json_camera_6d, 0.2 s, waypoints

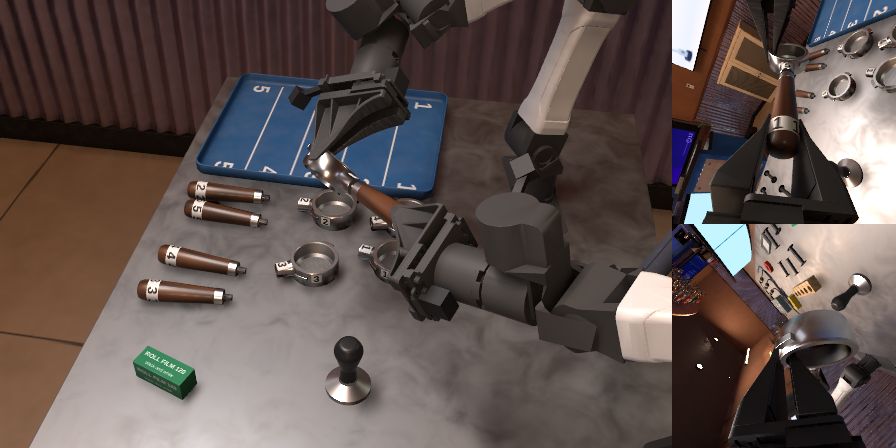R -22 -86 977, -28 86 -42, 52 51 69, 8. L 78 -5 882, -71 -20 67, 44 62 65, 29. Camera 819, 0 -75 -66
{"right": {"position": [-0.022, -0.086, 0.977], "rotation": [-0.808, 0.018, 0.588, 0.515, 0.505, 0.692], "gripper": 0.008}, "left": {"position": [0.078, -0.005, 0.882], "rotation": [0.547, -0.760, 0.351, 0.439, 0.618, 0.652], "gripper": 0.029}}

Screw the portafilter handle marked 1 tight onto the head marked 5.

{"right": {"position": [-0.023, -0.086, 0.977], "rotation": [-0.807, 0.019, 0.590, 0.517, 0.506, 0.691], "gripper": 0.000}, "left": {"position": [0.077, -0.005, 0.882], "rotation": [0.640, -0.561, 0.526, 0.215, 0.787, 0.578], "gripper": 0.019}}
